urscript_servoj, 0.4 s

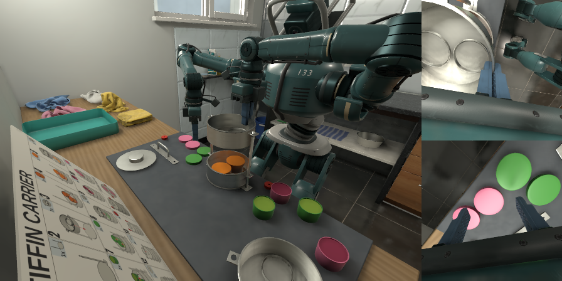R joints 115 57 -119 124 -82 77 -83, 369 -227 76, 0 0 -100, 56 83 0, 77. L joints 118 18 -95 110 -64 85 -1, 335 3 194, 0 0 -100, -100 3 0, 3. Torso joints 345. Base. Camera 815 368 433, -59 -66 -47, -75 66 1
servoj([2.0129, 0.9984, -2.0705, 2.1727, -1.4384, 1.3383, -1.4438]) # right
rq_move(76) # right
servoj([2.0590, 0.3061, -1.6562, 1.9180, -1.1099, 1.4759, -0.0256]) # left
rq_move(248) # left
set_torso([0.345])
set_base([0.000, 0.000, 0.0000])

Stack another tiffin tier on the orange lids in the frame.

servoj([2.0480, 0.3059, -1.6663, 1.9304, -1.1290, 1.4617, -0.0166]) # left
rq_move(255) # left
set_base([0.000, 0.000, -0.0001])
